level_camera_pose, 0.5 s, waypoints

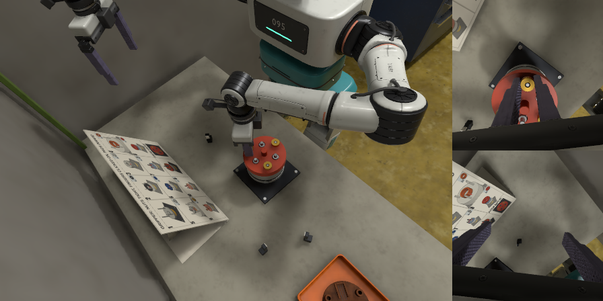R -381 504 606, 0 100 0, 23 0 97, 128. L -50 718 417, 0 100 0, 10 0 100, 23. Base. Camera 866, -14 86 49, 99 16 0
R405626401500600500523500597128 L487680354500600500510500600023 B500500500

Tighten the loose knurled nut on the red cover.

L488679354500600500593500537001
